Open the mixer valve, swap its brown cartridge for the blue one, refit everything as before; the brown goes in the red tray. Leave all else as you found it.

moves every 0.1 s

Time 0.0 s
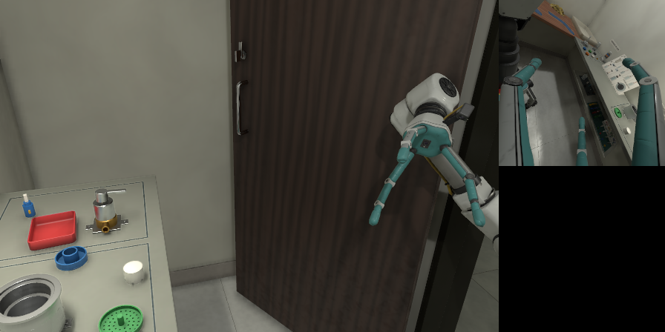C526 R569586390462535414408484535175t500404700i583548700m417548700e645628416

R500499498
B504500505
B516500518
R499500499 B532501535
B546503550
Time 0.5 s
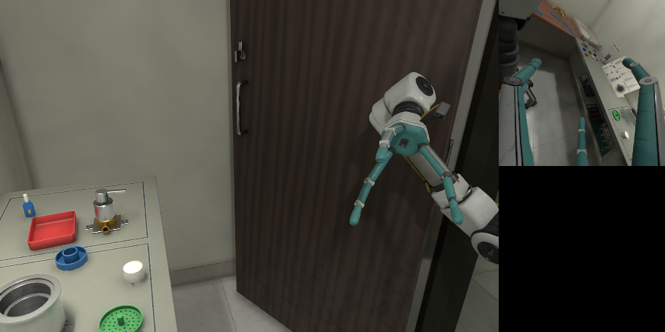C526 R557586390467534412406484529175t500404700i583548700m417548700e635628421

B555504560
B559505564
B558505563
B551504556
B540502544
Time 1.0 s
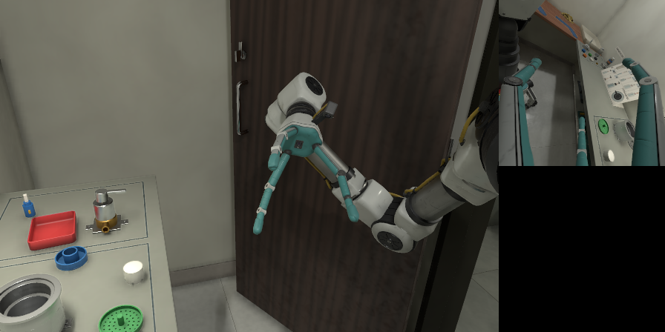C526 R515586386487535407402484507175t500404700i583548700m417548700e585628433

B525500528
B511499513
B507496506
B515490507
B527484512
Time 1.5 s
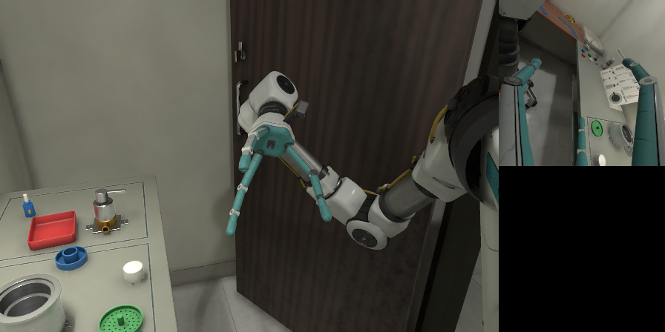C526 R506585386492535407401483503175t500404700i583548700m417548700e571628437

B538479518
B548477522
B555475525
B560474527
B562472528
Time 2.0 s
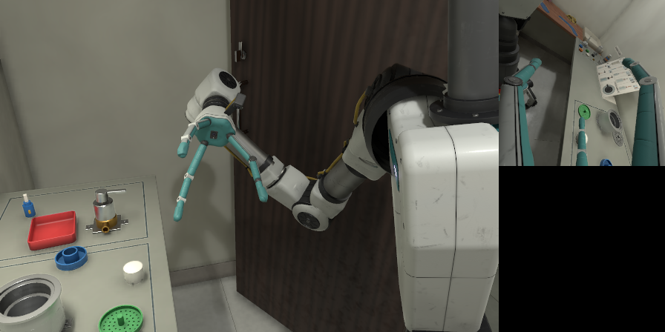C526 R483586400499534406401484495175t500404700i583548700m417548700e542628454

B561472528
B558472527
B554474524
B547477521
B538481518
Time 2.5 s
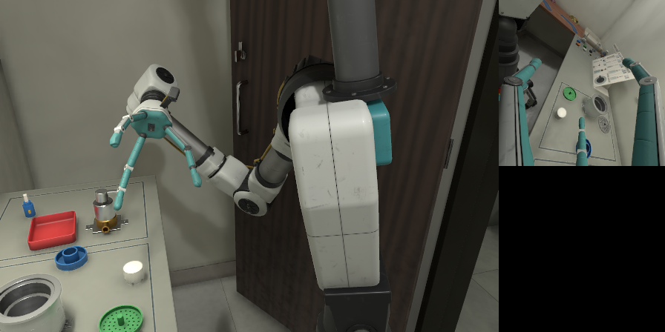C526 R451586412508534406402484486175t500404700i583548700m417548700e506628471

B528486514
B517492508
hold
hold
hold
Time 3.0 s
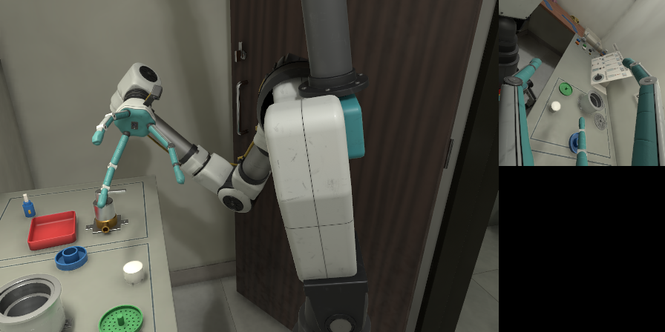C526 R445586413510535407403484484175t500404700i583548700m417548700e496628474

hold
hold
hold
hold
hold
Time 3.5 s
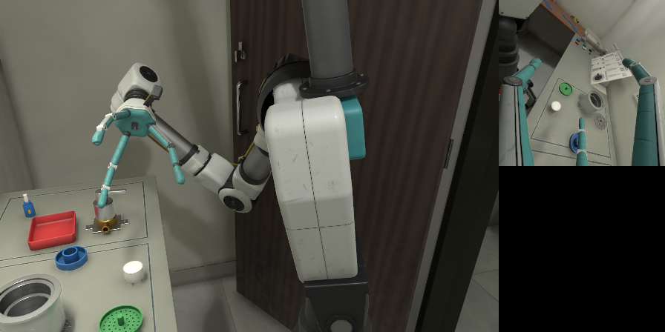C526 R445586413510534407403484484175t500404700i583548700m417548700e496628474

hold
R498497497502500499500t500501500i499500500m501500500e497494508
R494494495505501497500t500507500i494497500m506497500e492485518
R487489491511502493500t500512500i490494500m510494500e484469534
R480486488516503489500t500511500i490494500m510494500e475451547
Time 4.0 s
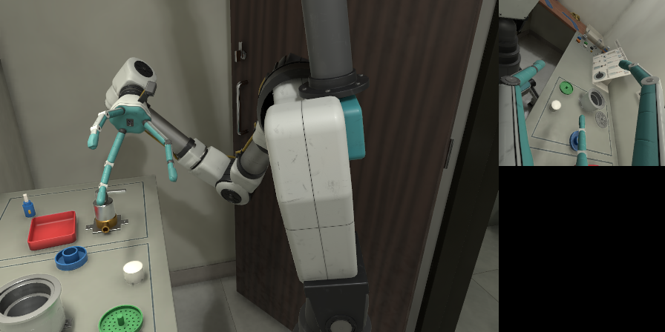C526 R442585412511540409402489483160t500414700i575543700m425543700e494624479

R475484487522506486500t500511500i491494500m509494500e467434554
R472484487526508485500t500511500i491494500m509494500e460423551
R473485489529510485500t500511500i491495500m509495500e458417544
R474487491530512486500t500511500i490495500m510495500e459417533
R476490494530514487500t500511500i490495500m510495500e463420524
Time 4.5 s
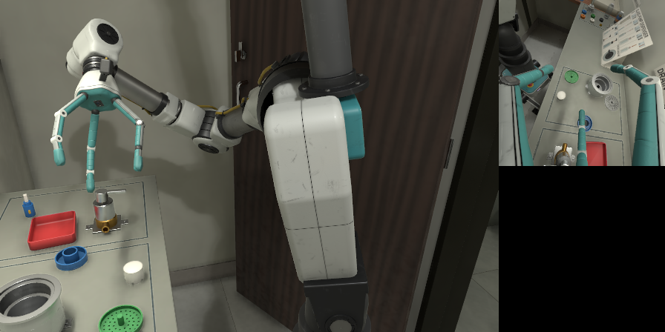C526 R432581409513567427401513494126t500431700i560535700m440535700e479596496

R477492497529516488500t500511500i490495500m510495500e467424516
R479495500529518489500t500511500i490494500m510494500e472428511
R479497503529519491500t500511500i490494500m510494500e475432506
R480500505528520492500t500511500i490494500m510494500e479435503
R481502508528521494500t500511500i490494500m510494500e483439500
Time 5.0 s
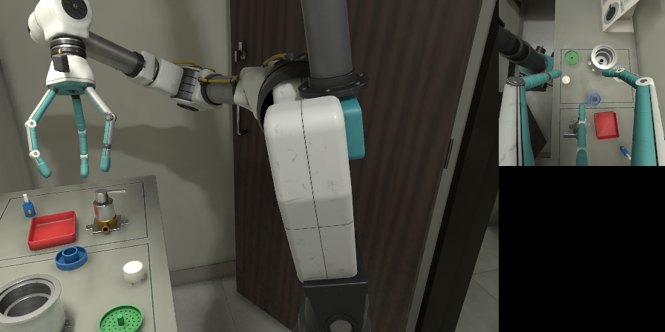C526 R423582411511588454406524524090t500449700i545526700m455526700e466568500

R481504511527523496500t500504500i496497500m504497500e488442500
R482505515526524498500t500517497i479487496m521487496e491445498
R482507518525524499500t500504500i497498500m503498500e495448498
R483508521524524500500t500513499i485492498m515492498e496455496
R485508522521523501500t500494502i508505502m492505502e498462496
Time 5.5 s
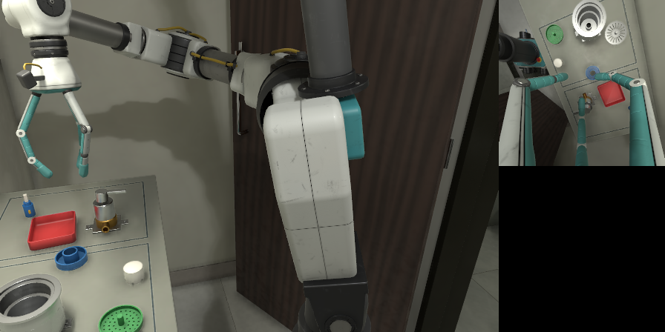C526 R416585420504599484420513558057t500464699i529517698m471517698e461547499

R487508521518520503500e500469497
R490506517514516503500t500493500e501479499
R493504512510511503500e501487499
R497502507506507502500
hold
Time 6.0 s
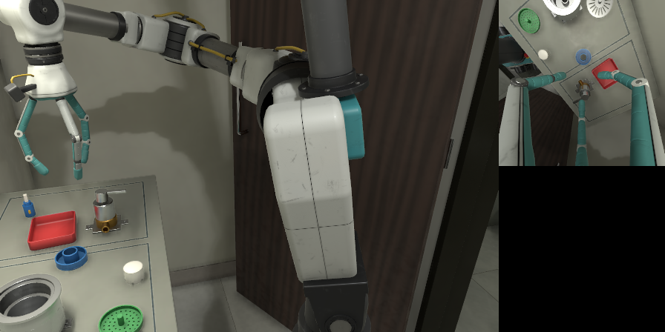C526 R412588427500600499431500573074t500457699i538522700m462522700e461538497

hold
hold
hold
hold
hold
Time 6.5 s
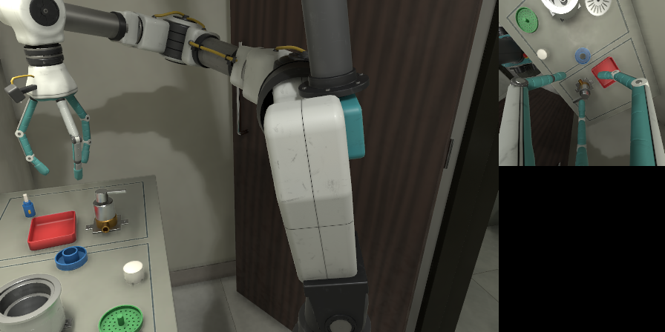C526 R412588427500600500432500573074t500457699i538522700m462522700e461538497

R501498498
hold
hold
R504499507
R507502518
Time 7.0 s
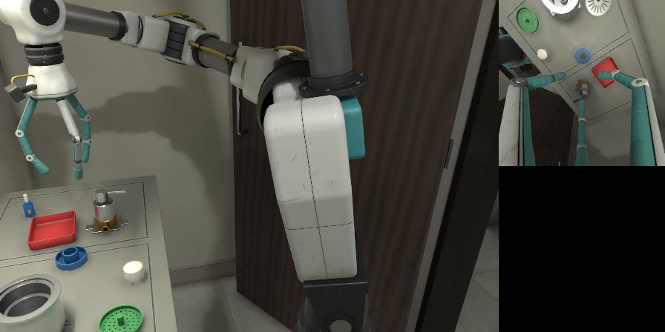C526 R412588428500600500432500573074t500457699i538522700m462522700e461538497

R510508532500500499500
R512516542
R513523547
R513527547
R512526541
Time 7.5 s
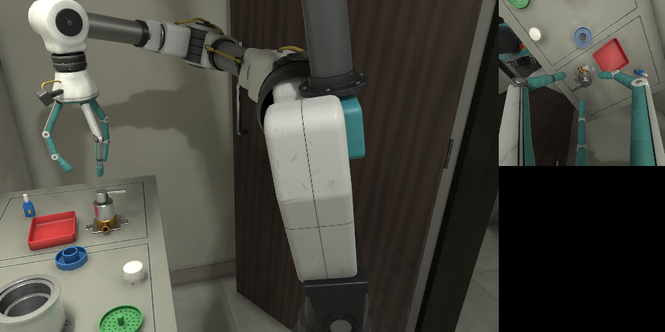C526 R416595444501600500432501573074t500457699i538522700m462522700e473543507

R510521532
R506514520
hold
hold
hold
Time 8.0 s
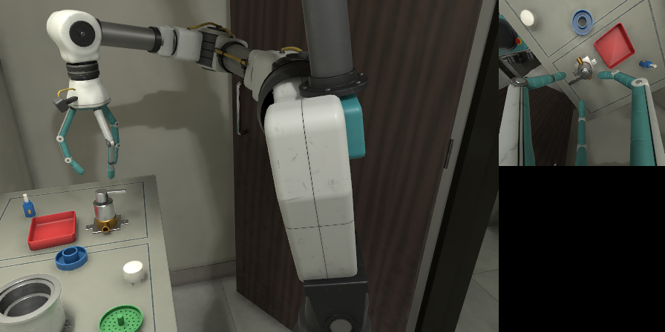C526 R418600451501600500432501573074t500457699i538522700m462522700e480546511

hold
hold
R498506498t500505501i495497500m505497500
R495515498501499501500t500511501i490494500m510494500
R494524497t500512501i489494500m511494500
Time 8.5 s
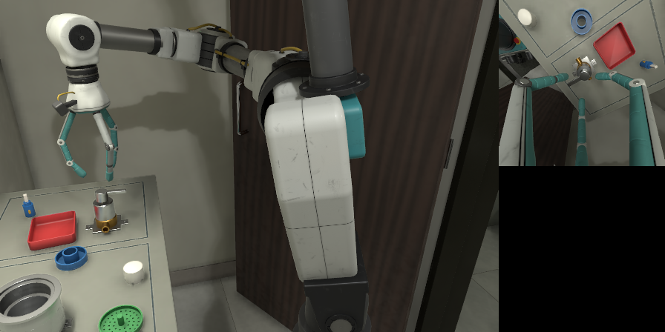C526 R417603451500600500432500573058t500465700i531518700m469518700e480546511

R495530497t500504499i495497499m505497499e501508501
R497532498t500510498i487492497m513492497
R499532499t500505500i496498500m504498500
R500527499i497498501m503498501
R500520499t500503500i498499501m502499501
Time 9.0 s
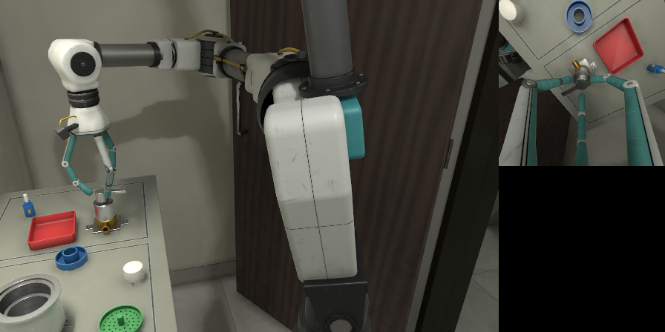C526 R416615451500600501431500573039t500474700i523513700m477513700e480549511

R501512499t500505500
Rt500505500i496497500m504498500
Rt500504500i496498500m504498500
Rt500505500i496498500m504498500
Rt500505500i500501500m504498500
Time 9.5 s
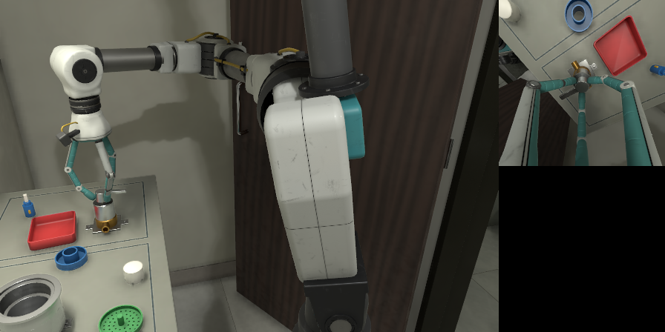C526 R416617450500600501431500573026t500481700i518510700m484509699e480551511

Rt500499500m504498500
Rt500499500m504498500
Rt500502500i499499500m501499500
Rt500510498i490494497m509495497
Rt500514496i485491495m513492495
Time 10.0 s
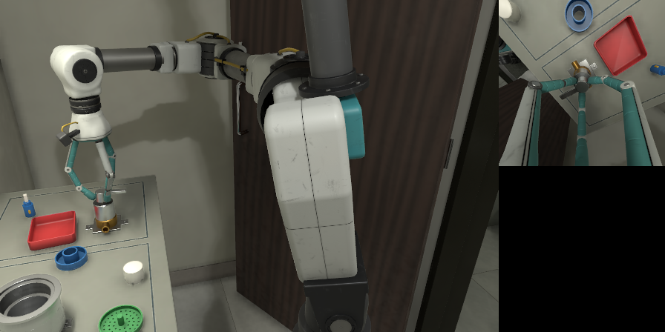C526 R416617451500600501431500573023t500482700i518510700m487508699e480551511

R500497499t500515495i482490494m517490493
R500491499i483490494
R500483499
R500476499t500516495i481489493m519489492
R501471500t500518493i479488491m521488490
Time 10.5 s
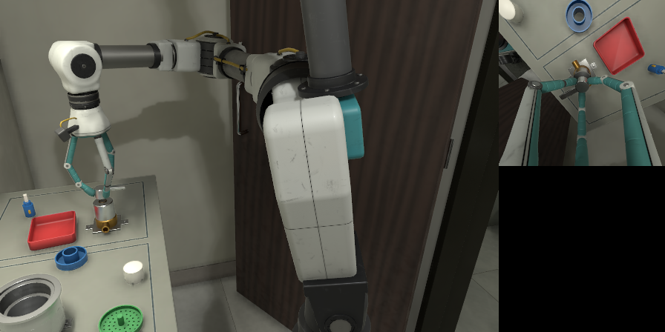C526 R416614451500600501431500573022t500483700i517510699m487508699e480550511

R503475508t500520492i476486490m523487489
R506483519t500519493m523486489
R510498535
R512510546
R514525551
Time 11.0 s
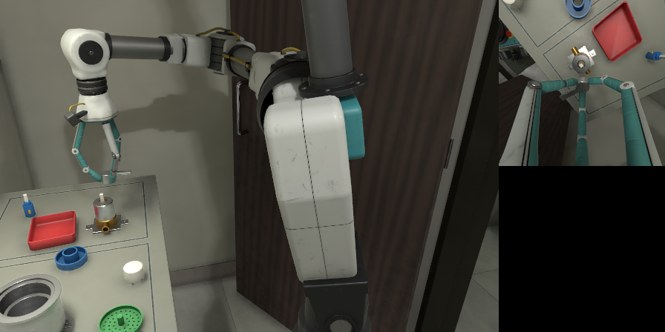C526 R418611461500600500431500573021t500484699i517511699m487508699e487549514

R513536550
R511547541
R509551531
R506547519
R504538510e508505502
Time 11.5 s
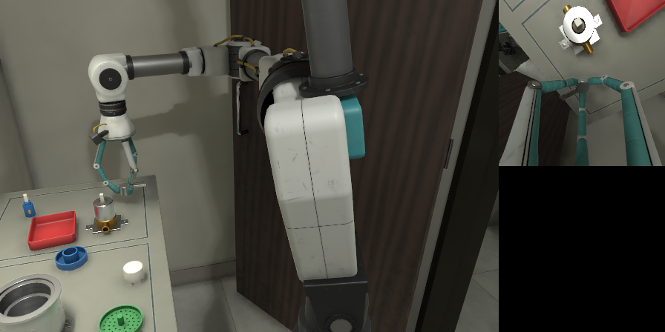C526 R422628475500600500431500573021t500484699i517511699m487508699e499553519

R502527504e504503501
R501518501
hold
R501504499
hold
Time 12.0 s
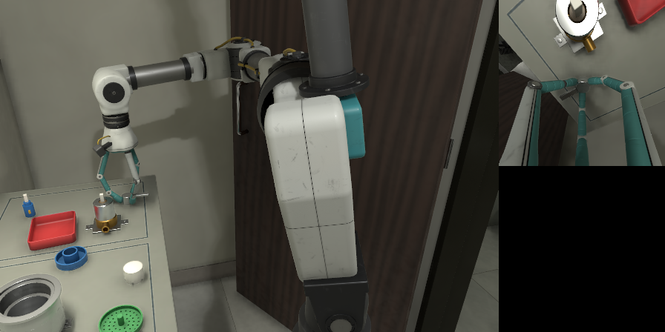C526 R422635476500600501431500573021t500484699i517511699m487508699e500554519

Rt500518494i475486489
hold
hold
R501500499
R501501499m523487490
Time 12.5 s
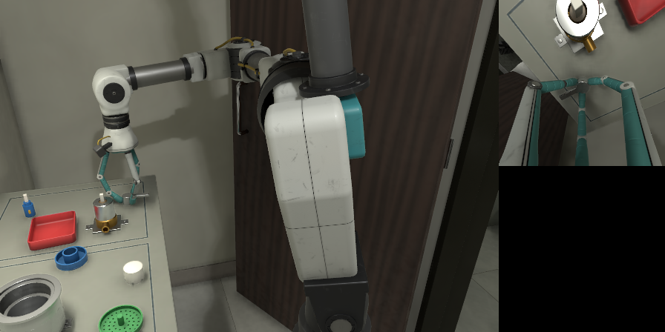C526 R422635476500600501431500573021t500484699i516511699m487508699e500554519

hold
hold
R500500499t500513496i482489493m517490493
R500499499t500504499i494496498m506497498
Rt500499500i501500500m499500500
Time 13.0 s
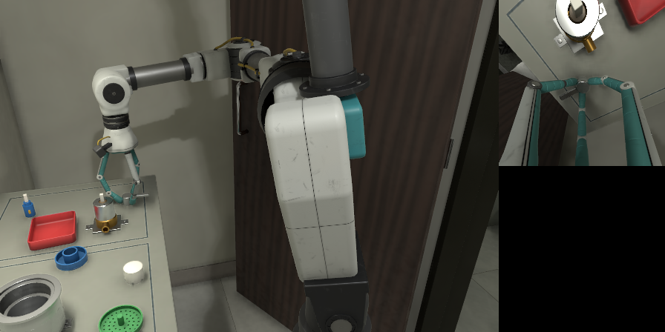C526 R422635476500600501431499573023t500483699i517511699m486509699e499554519

Rt500499500i501501500m499501500
R501499499t500499500i501501500m499501500
R501498499
R501495499t500497500i502501500m498501500
R501490499t500491500i508504500m491505500
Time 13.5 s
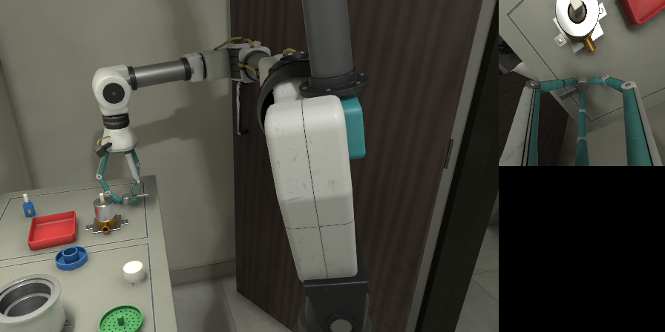C526 R422635476500600501431500573029t500480699i519513700m484510699e500554519

R501478499t500485500i513506500m486508500
R501466497t500486500m486507500
R499451490500504501500i506502500
R496441480500508500500
R493441464500515500500
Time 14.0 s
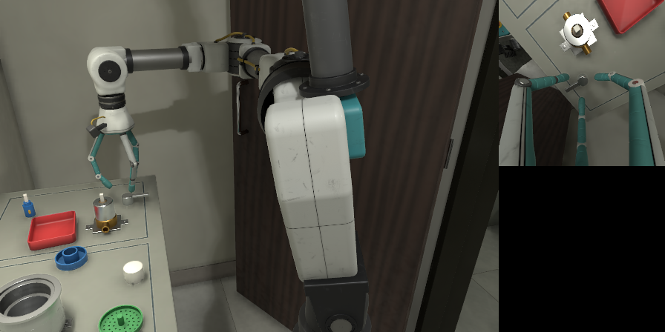C526 R421620473499600500435499576059t500464699i531518700m469518699e499552519

R489448450500519500500
R487463441500522500500e455490483
R487479439500522500500e453492480
R490497451500517500500
R494512466500512500500
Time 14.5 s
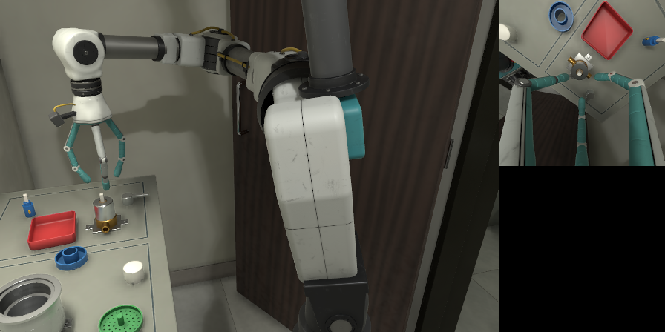C526 R417609454499600501455499589059t500464699i531518700m469518699e483548512

R497527482
R500537492t500502500i497498500m502499500
R500538497t500504500i496497500m504498500
R501532499i496497500
R501520499t500504500i495497500m504498500
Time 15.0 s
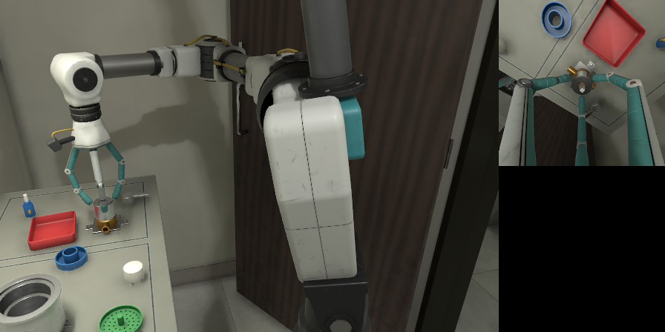C526 R415622450500600501460499592051t500468699i527515700m472516699e480552511

Rt500504500i495498500m504498500
R501503499t500504500i495498500m504498500
Rt500504500i495497500m504498500
Rt500504500i500500499m504498500
Rt500504500m500499500
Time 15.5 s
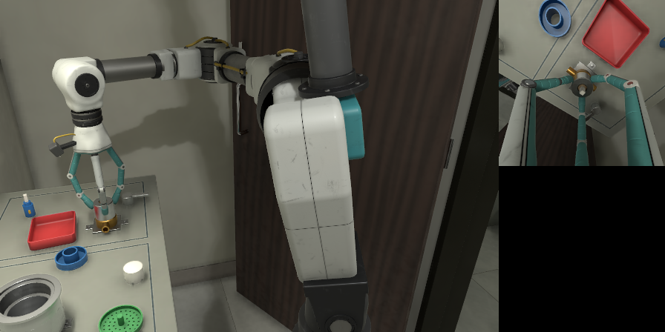C526 R416624450499600500460499592042t500473699i524514700m476514700e480553511

Rt500500501i497498499m501499499
Rt500507498i486492497m511494497
Rt500515495i476487493m521488493
Rt500521493i472484490m527485491
R501498499
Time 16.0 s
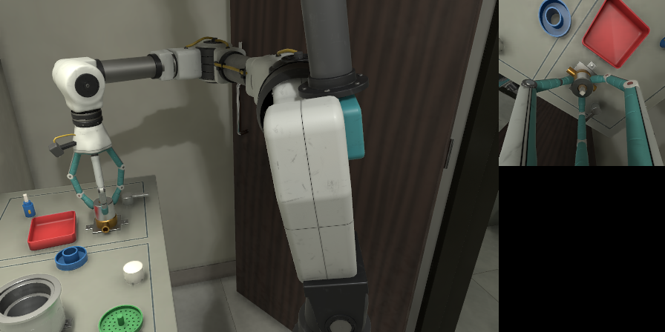C526 R416624450499600500460499592038t500475698i523513699m478513699e480553511

R501493499t500519494
R501487499i472485490
R501477499500502500500m525486491
R501466498500505500500
R501457498500510500500
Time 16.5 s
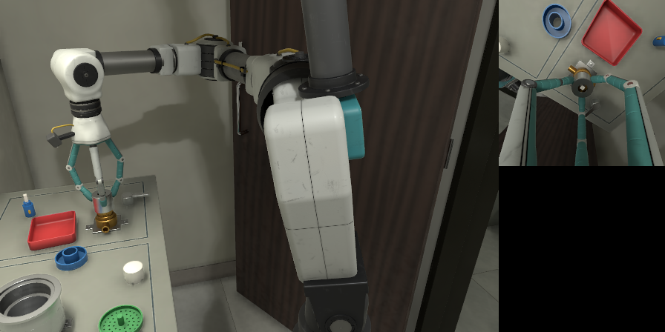C526 R416617450499600500462499593038t500476698i523514699m478513699e480552511

R500451499500514500500
R500453500500518500500e498484499
R499462503500520500500e499485499
R492477512500521500500t500518495i473484490m526487490
R485491524500522500500
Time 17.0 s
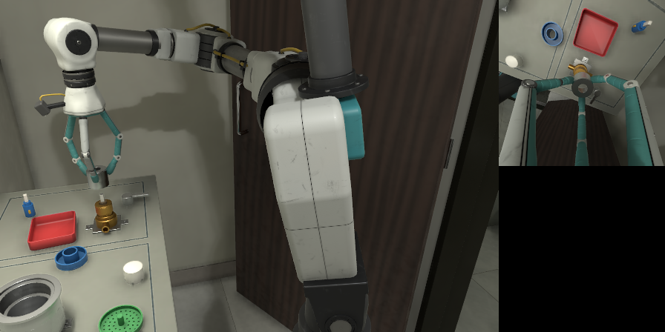C526 R414603452499600500486500599038t500476698i523513699m478513699e479546511

R477505536500522500500
R472517545500522500500
R470529548500522500500
R471539546501522500500
R476548539501521501500
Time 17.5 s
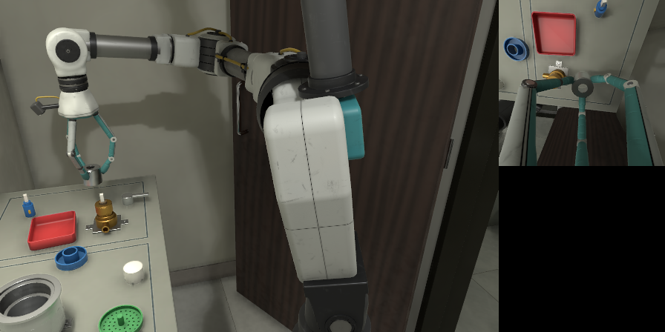C526 R404612468500600500515500599038t500476698i523513699m478513699e481549512

R482553530501520501500
R489549519501517501500
R494540510500514501500
R498528504
R500519500
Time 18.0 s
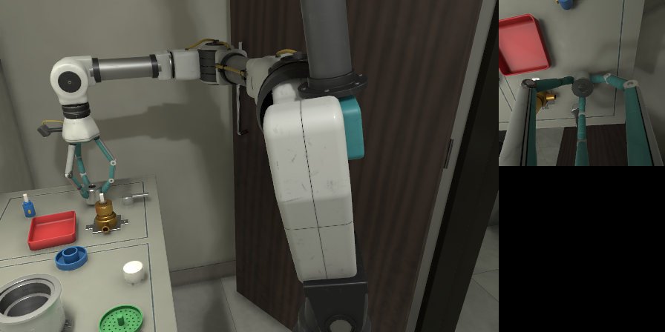C526 R400629475500600500534500594038t500476698i523513699m478513699e481555512

hold
hold
hold
hold
Rt500509498i486492496m514494496
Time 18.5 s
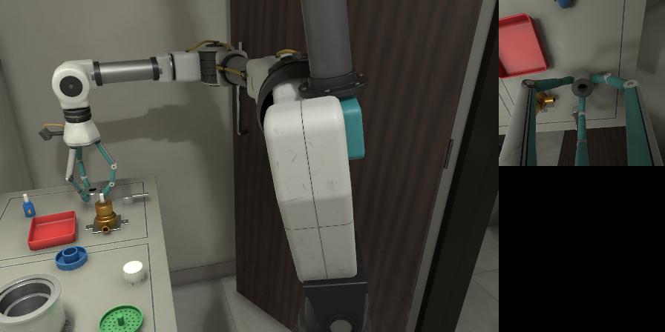C526 R400631475499600500535500594038t500475698i523513699m478513699e482556512

R500498499t500501500i500500501m500500501
Rt500499500i501501500m499500500
Rt500499500i501501500m499501500
Rt500498499i501501499m499501499
R501498499t500498500i502501500m498501500
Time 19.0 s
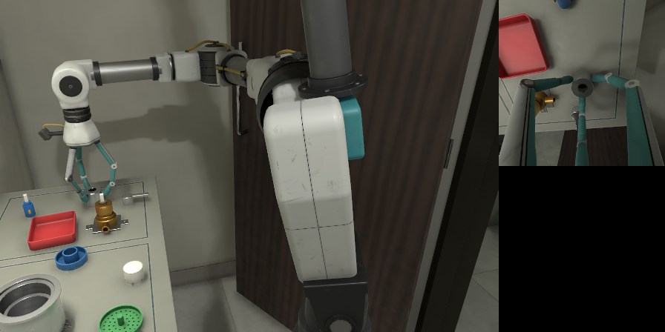C526 R399631475499600500535500594044t500473698i525515699m476515699e481556512

R501495499t500493500i506503500m494503500
R501491499500502500500t500494501i505503500e500495500
R501483499500507500500t500495501
R502476499500515500500t500498501
R503470497500527500500
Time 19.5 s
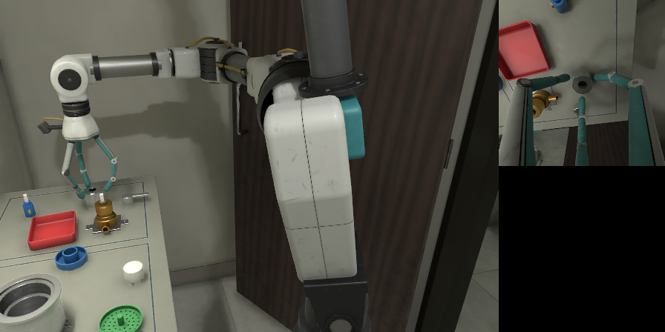C526 R400626475499600500543500590057t500465700i531518699m470518699e482554512

R504468495500537500500t500503500i498499500m502499500
R506468490500545500500t500504499i495497499m504497499
R509469486500548500500t500512497i485491496m515491496
R512473481500549500500t500501500i498499500m501499500
R514476478500550500500t500497501i503502501
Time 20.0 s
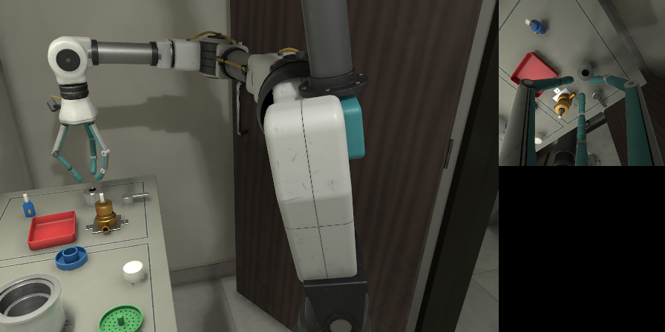C526 R402615471499600500586500552040t500472698i522513698m478513698e482551512

R516480475500550500500t500494502m492504503e498493499
R517483473500550500500e498493499
R519487472500550500500
R519489471500551500500
R520492471499551500500
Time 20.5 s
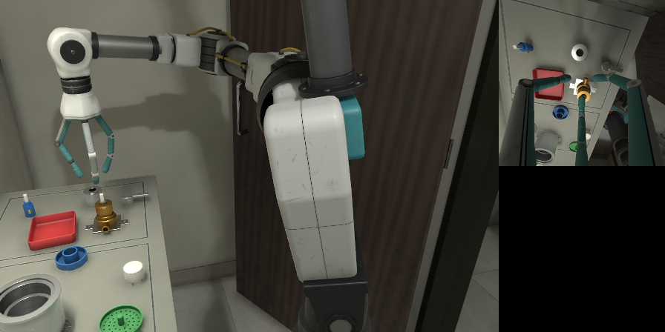C526 R409610461499600501599501488051t500468700i527516699m472516700e481548512

R520496470499551500500
R519501471499550500500
R518506473500550500500
R513514480500550500500e498504499
R508521488500550500500e500506500
